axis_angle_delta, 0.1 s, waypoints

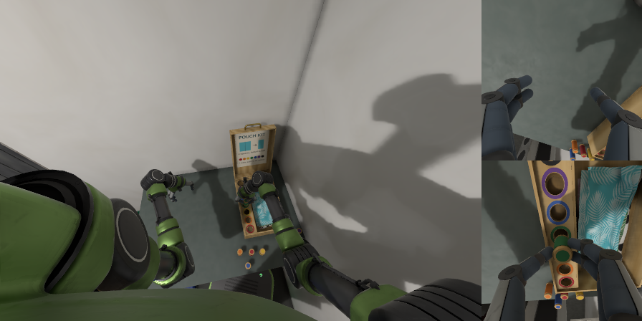R 449 64 135, 0 0 -100, 38 -93 0, 20, tips 0 -20 145, 12 17 146, -12 18 146. L 405 406 167, 0 0 -100, 73 -68 0, 89, tips 0 53 146, 12 -53 147, -12 -52 147. Base. Camera 104 18 1016, 56 12 -82, 22 -98 0

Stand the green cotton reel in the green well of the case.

right position: 0.4 0.5 -0.7; rotation: 0.80 -0.59 -0.12 0.3; gripper: 0.6; thumb: 0.0 1.0 -0.3; index: 0.0 -0.7 -0.2; middle: 0.0 -0.9 -0.3
left position: 0.0 0.0 0.1; rotation: 0.44 0.16 -0.88 0.9; gripper: 8.9; thumb: 0.0 0.0 0.0; index: 0.0 0.0 0.0; middle: 0.0 0.0 0.0
base: 0.0 0.0 0.0
